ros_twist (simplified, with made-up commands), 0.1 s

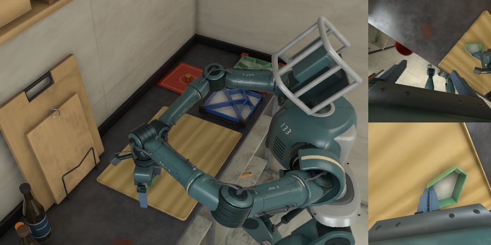R 556 -38 25, 7 7 -100, 73 68 10, 2. L 523 246 271, 0 0 -100, 0 -100 0, 110. Base. Camera 311 1091 1301, 9 -74 -66, -99 -12 0

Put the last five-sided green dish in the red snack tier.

right_twist: {linear: {x: 0.000, y: 0.001, z: 0.048}, angular: {x: 0.00, y: 0.00, z: 0.00}}
right_gripper: {position: 0.000}
left_twist: {linear: {x: 0.000, y: 0.000, z: 0.000}, angular: {x: 0.00, y: 0.00, z: 0.00}}
left_gripper: {position: 0.110}
cmd_vel: {linear: {x: 0.000, y: 0.000}, angular: {z: 0.00}}
